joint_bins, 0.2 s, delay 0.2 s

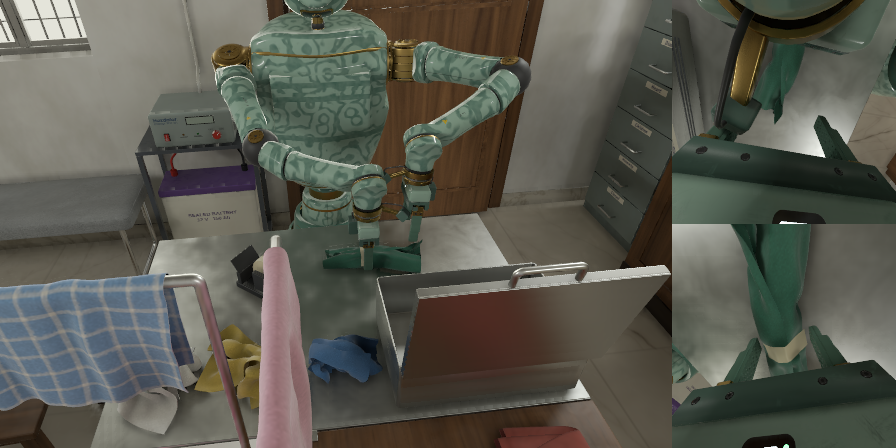R joints 76 -12 -81 54 98 -106 8, 500 101 24, 0 0 -100, 100 1 0, 68. L joints 108 47 -113 110 109 -77 -5, 483 206 98, 9 -8 -99, -100 0 -9, 90. Torso joints 291. Base. Camera 1381 25 769, -81 0 -59, 3 100 -3

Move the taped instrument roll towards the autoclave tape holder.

128 127 128 127 128 128 128 157 128 128 128 128 128 128 128 208 128 128 128 128
